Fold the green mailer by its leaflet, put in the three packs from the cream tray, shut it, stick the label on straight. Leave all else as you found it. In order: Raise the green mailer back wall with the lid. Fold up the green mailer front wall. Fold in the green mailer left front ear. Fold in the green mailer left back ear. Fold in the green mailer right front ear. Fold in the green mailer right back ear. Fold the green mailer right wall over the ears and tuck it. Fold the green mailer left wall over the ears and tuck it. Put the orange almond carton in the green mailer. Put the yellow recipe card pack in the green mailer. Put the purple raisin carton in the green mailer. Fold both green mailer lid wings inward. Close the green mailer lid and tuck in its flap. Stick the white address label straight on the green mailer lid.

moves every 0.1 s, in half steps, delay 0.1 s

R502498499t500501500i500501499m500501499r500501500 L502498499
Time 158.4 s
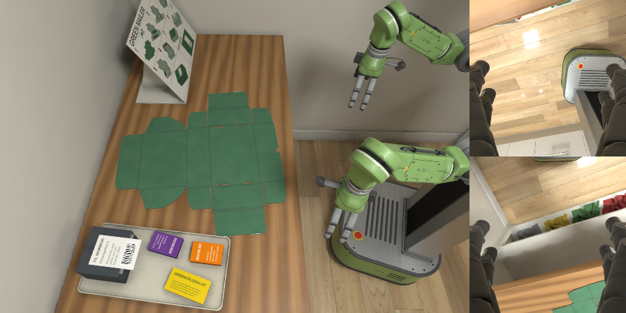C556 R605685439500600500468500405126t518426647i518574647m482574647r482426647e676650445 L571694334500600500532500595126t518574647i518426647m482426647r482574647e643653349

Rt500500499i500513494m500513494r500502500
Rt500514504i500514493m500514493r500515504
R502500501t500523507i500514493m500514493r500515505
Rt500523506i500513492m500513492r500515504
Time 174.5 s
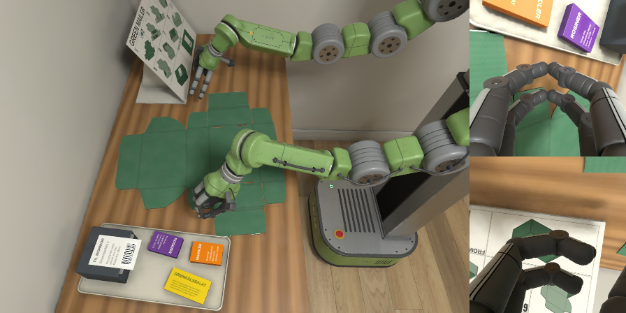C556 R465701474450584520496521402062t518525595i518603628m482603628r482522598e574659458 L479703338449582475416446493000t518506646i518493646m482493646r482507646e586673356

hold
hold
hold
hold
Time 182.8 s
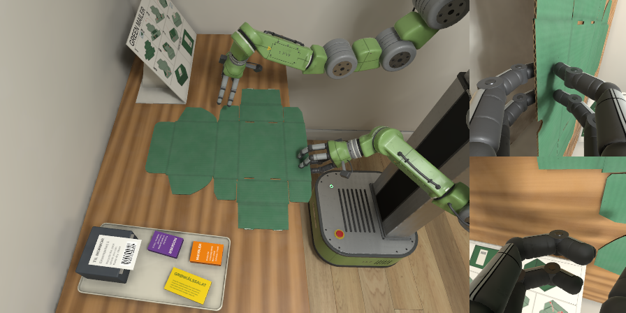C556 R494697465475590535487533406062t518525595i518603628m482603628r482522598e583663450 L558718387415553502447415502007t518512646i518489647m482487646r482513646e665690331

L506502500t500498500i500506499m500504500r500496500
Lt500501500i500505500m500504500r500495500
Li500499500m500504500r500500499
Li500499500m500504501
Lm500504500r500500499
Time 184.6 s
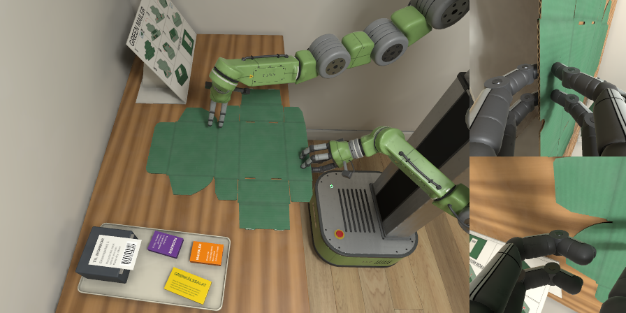C556 R486702446486585550489549414062t518525595i518603628m482603628r482522598e569649436 L559718387415552501448415501000t518510646i518494646m482494646r482511646e665690330

R502526500 L502498500500500498500i500522487m500521488r500477488
R502520502500498500500 L500482500500500496500t500485492i500524486m500522487r500475487
R502516502 L498464500500500494500t500484492i500525485m500523486
L492438500500500490500t500483492i500525485m500524486r500474486
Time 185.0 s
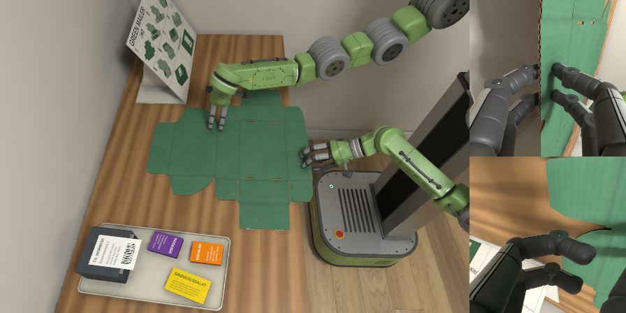C556 R486705446485586549490548413063t518525595i518604628m482603628r482522598e569651436 L559715387415553502447415501000t518510646i518495646m482495645r482510646e665690331

L486420500500500486500t500483491i500526484m500525485r500473485
L476410502500500484500t500482491i500527484r500473485
L468410503500500482500t500481490i500528482m500526483r500472484
L460414503500500480500
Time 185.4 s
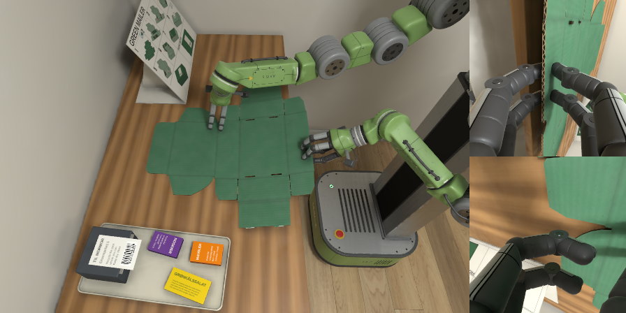C556 R486706446485587547490546412063t518525595i518604628m482603628r482522598e569651436 L556699387421561501439421501000t518509646i518496645m482496645r482509646e658691343

L452418503500500480500t500480489i500529481m500528482r500470482
L444422503500500480500t500479488i500529481r500469481
L436426503500500478500
L430432503500500478500
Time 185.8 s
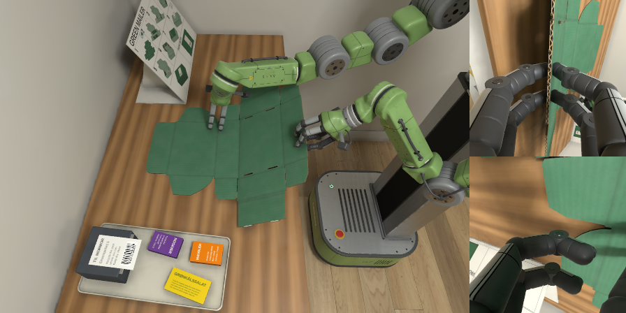C556 R486706446485587547490546412063t518525595i518603628m482603628r482522598e569651436 L547683387431572501428431501000t518510646i518497644m482496644r482509645e637686359

L426438503500500478500
L424446503500500478500
L424452501500500480500
L440464501500500486500
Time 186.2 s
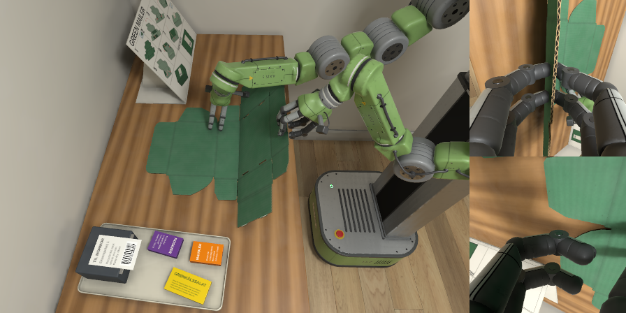C556 R486706446485587547490546412063t518525595i518604628m482603628r482522598e569651436 L532671388444583501417444501000t518510646i518497644m482497644r482509646e615671367

L462474501500500492500t500478488i500527483m500526485r500468480
L482486502
L492492502
Lt500477487m500529483r500471482
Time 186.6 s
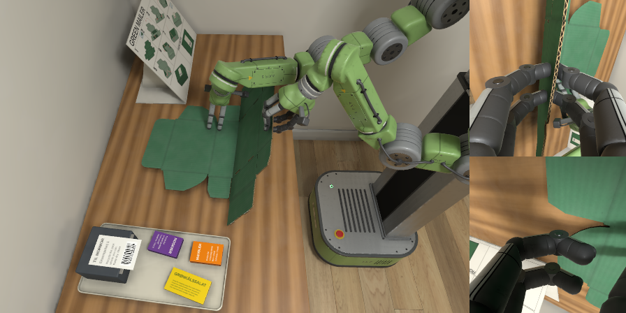C556 R485705446484587548489546412062t518525595i518603628m482603628r482522598e569650436 L525667388449586501414449502000t518510646i518498644m482495645r482507645e609666368

Ri500501500
Ri500501499
R510516502 L500500502
R508508508506498496500i500504496 L514508504500498506500
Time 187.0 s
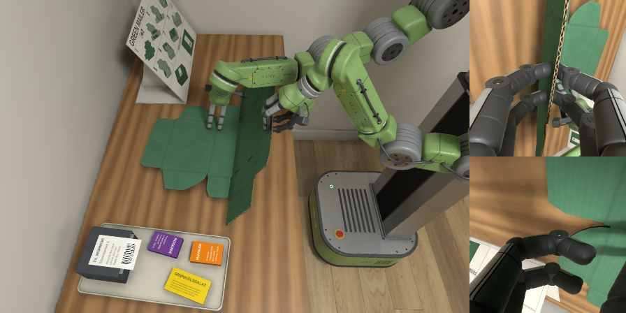C556 R485705446485586548488547412062t518525595i518603629m482603628r482522598e569651436 L525667387449586502414449502000t518510646i518498644m482495645r482507646e609667368

R508496516 L532520503500498510500
R507478530i500504496 L558534503500498516500i500526484m500529482r500470480
R505460538 L578548500500498520500
R505456550496504502500 L586558498498498524500
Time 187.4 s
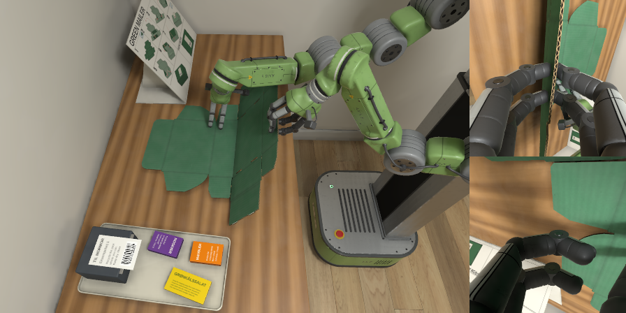C556 R486703450486586549490548413066t518525595i518607625m482603628r482522598e570651439 L533672388442581502419442502000t518510646i518497644m482496644r482508646e623678365

R505466562486510502500i500498502 L582566498498498524500
R504486578474518503500 L572576499500500522500i500527483m500527484r500469479
R500504594464524505500i500497503 L562582499500500522500
R500514600458528507500i500498502 L552586501500500520500
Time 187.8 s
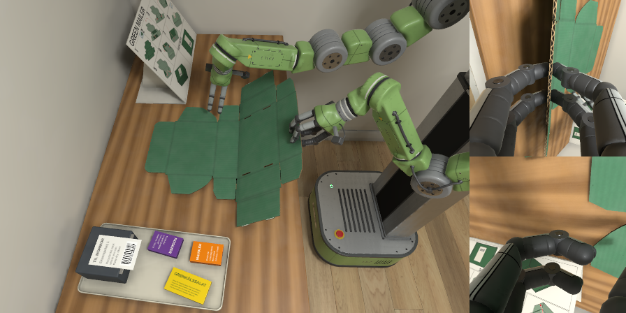C556 R486698464488591539481536409065t518525595i518606626m482603628r482522598e570651450 L549686387428570501430428501000t518509646i518497645m482496645r482509646e648691352

R502522594456530509500 L544590501500500518500i500529482m500528483
R501540568458530511500 L534592499500500518500
R503558540462530513500 L524590500498500516500
R504560516470524513500 L516578500498500512500i500530480m500529482
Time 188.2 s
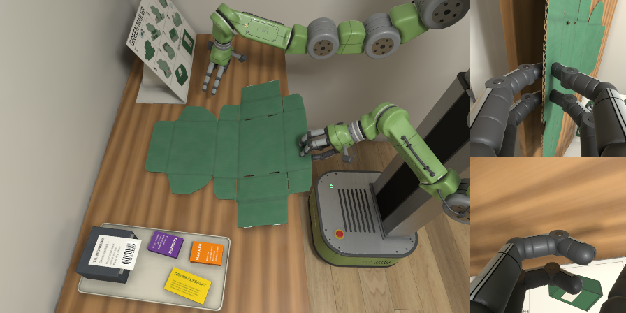C556 R486705480487599512459506409063t518525595i518604628m482603628r482522598e570655465 L556704388419558501442419500000t518509645i518495646m482495645r482508645e662692336

R504548504478516510500 L510564498500500510500
R502526498488508506500 L506546498i500532479m500530481
L504532500500500502500
L502516500
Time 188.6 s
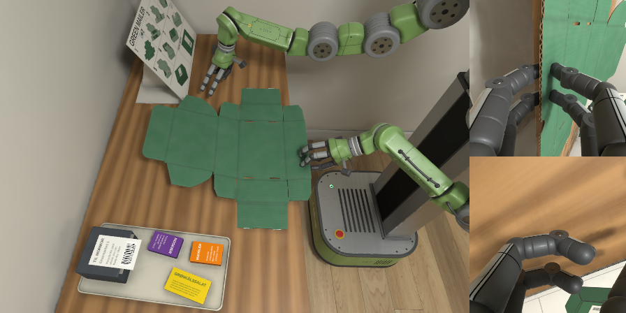C556 R486714481483598500450491414063t518525595i518604628m482603628r482522598e573660468 L558716388415553502447415500000t518508645i518495646m482494646r482509645e665691331

L502508498498500498500
hold
Lt500480488i500533477m500531480
hold
hold
